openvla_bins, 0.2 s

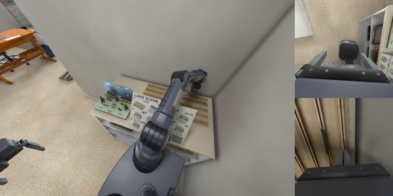R 420 -53 944, 3 57 82, 33 -78 53, 2. L -461 243 364, 0 62 78, 53 -66 53, 110. Base. Head -58 52. Camera 1589, 0 -62 -79

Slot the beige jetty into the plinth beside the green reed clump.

108 122 111 128 128 128 0 128 128 128 128 128 128 255 128 128 128 128 128
